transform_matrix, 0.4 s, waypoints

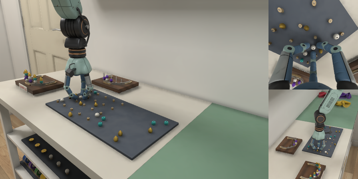R 443 169 23, 1 0 -100, -15 99 0, 23, tips 0 -20 146, 17 10 146, -17 10 146. Base. Camera 57 -415 303, 72 60 -35, 65 -76 4
matrix: -0.989 -0.147 0.012 0.443 -0.147 0.989 0.000 0.169 -0.011 -0.002 -1.000 0.023; gripper: 0.023; thumb: 0.000 -0.020 0.146; index: 0.017 0.010 0.146; middle: -0.017 0.010 0.146
base: 0.000 0.000 0.000

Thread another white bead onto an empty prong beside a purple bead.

matrix: -0.989 -0.147 0.013 0.443 -0.147 0.989 -0.001 0.169 -0.013 -0.003 -1.000 0.022; gripper: 0.012; thumb: 0.000 -0.014 0.146; index: 0.012 0.007 0.146; middle: -0.012 0.007 0.147
base: 0.000 0.001 0.000
